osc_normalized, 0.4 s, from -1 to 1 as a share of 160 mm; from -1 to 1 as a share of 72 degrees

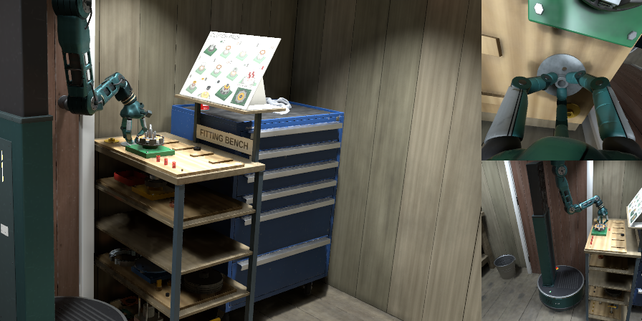R 440 125 874, 0 0 -100, -91 42 0, 17, tips 0 -17 152, 14 8 152, -15 9 152. Base. Camera -1072 -1739 1395, 74 63 -24, 66 -75 6

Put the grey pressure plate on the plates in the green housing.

[-0.037, -0.176, 0.340, 0.000, 0.000, 0.000, 0.97, 0.000, 0.000, 0.000, 0.000, 0.000, 0.000, 0.010, -0.005, -0.007, 0.000, 0.000, 0.000]
